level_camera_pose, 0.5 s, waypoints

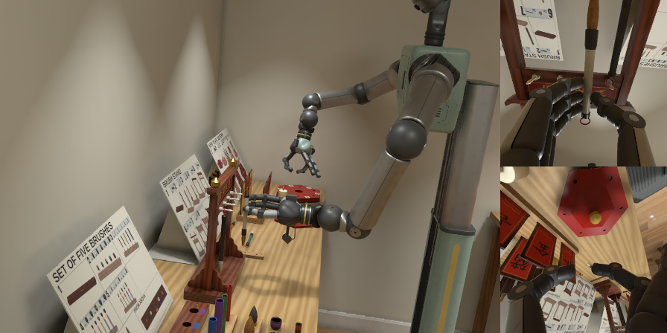R 230 546 2055, -19 93 -32, 78 -5 -62, 20, tips 0 -20 129, 23 103 129, 0 18 131, -23 103 129. L 42 486 1403, -99 0 17, -17 0 -99, 9, tips 0 19 145, 23 -9 146, 0 -8 146, -23 -7 147. Base. Camera 743, 2 25 97, 100 -9 0
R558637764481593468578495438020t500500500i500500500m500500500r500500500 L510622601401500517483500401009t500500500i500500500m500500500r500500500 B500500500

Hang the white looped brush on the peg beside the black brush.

L507627602401501517483501401000t500486495i500505498m500505498r500506497
